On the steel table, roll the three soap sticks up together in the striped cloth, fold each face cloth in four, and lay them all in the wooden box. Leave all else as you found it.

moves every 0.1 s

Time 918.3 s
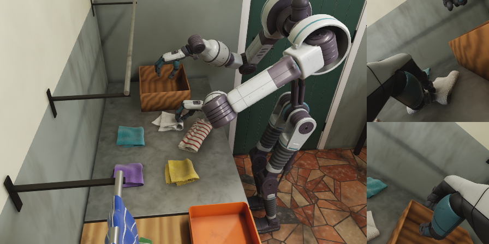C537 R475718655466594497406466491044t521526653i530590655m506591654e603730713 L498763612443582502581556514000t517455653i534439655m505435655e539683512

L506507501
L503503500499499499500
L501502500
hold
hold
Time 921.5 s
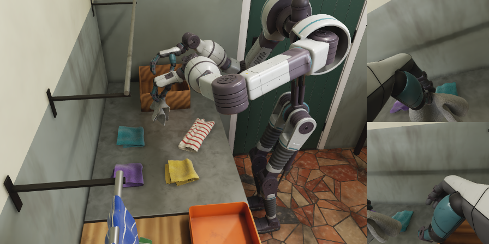C537 R472707638477575438403477508062t521517653i530599655m506599654e600738697 L471708584470595512590524537000t517455653i534440654m505435655e543641478

R496503476484500497500 L499478488501497497500e506487491
R496502472483499498500 L498476489502497498500e506487491
R496501471483499498500 L498477488502497498500e506487491
R497504471484500498500 L499481488501497498500e505490492
R496501471485500498500 L499480490501497499500e505490493
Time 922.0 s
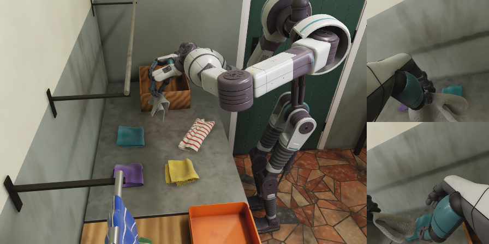C537 R470707623481555419402485513062t521517653i530599655m506599654e602743682 L471697578473595513588519543000t517455653i534440654m505435655e546634473

R497502473486499498500e504506477 L499482491501498499500e504490494
R497502476488499499500e504503490 L499486492501498499500
R498502481490500499500e504501499 L499489495
R498500487493500500500e502500501 L499491497500499500500
R500501493496500500500e502501501
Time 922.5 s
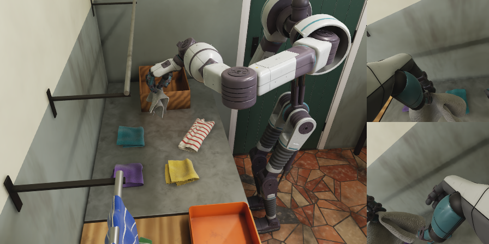C537 R469707611483538409402490514062t521517653i530599655m506599654e603745676 L470690574473595513587518546000t517455653i534440654m505435655e548630471

R500501498
hold
L500498500
hold
hold
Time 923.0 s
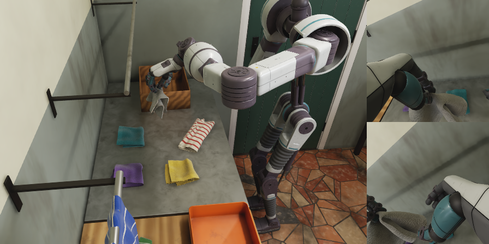C537 R469707610483537409402490515062t521517653i530599655m506599654e603745677 L470689574473595513587518546000t517455653i534440654m505435655e548630471

hold
hold
hold
hold
hold
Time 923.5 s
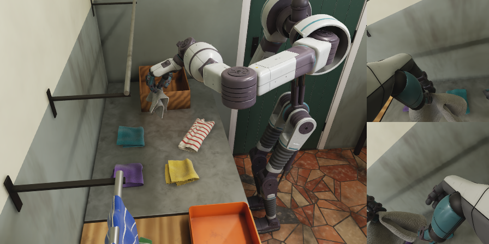C537 R469707610483537409402490515062t521517653i530599655m506599654e603745677 L470689574473595513587518546000t517455653i534440654m505435655e548630471

hold
hold
hold
hold
hold
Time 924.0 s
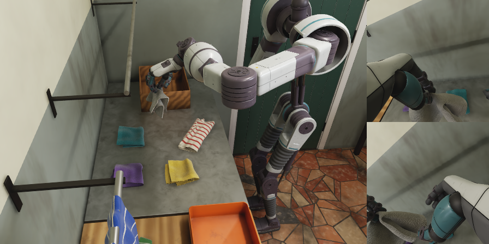C537 R469707610483537409402490515062t521517653i530599655m506599654e603745677 L470689574473595513587518546000t517455653i534440654m505435655e548630471

hold
hold
hold
hold
Rt500501500m500499500
R501499499499501499500t500497500i500503500m500503500
